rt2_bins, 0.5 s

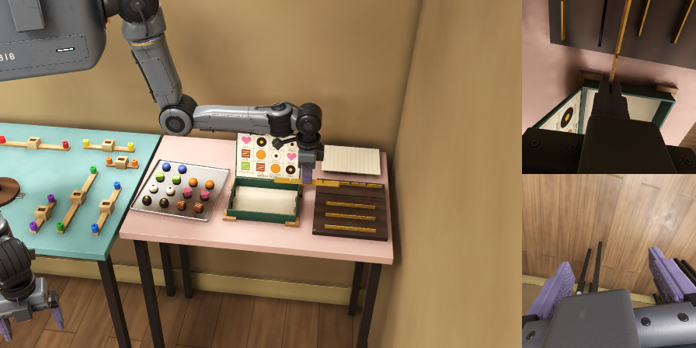R 575 -96 122, 0 0 -100, 0 -100 0, 94. L 219 656 82, 1 2 -100, 91 -41 0, 2. Base. Camera 1431 151 1131, -75 23 -62, 29 96 0

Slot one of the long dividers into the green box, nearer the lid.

0 128 128 128 128 128 128 0 106 50 127 130 127 128 255 128 128 128
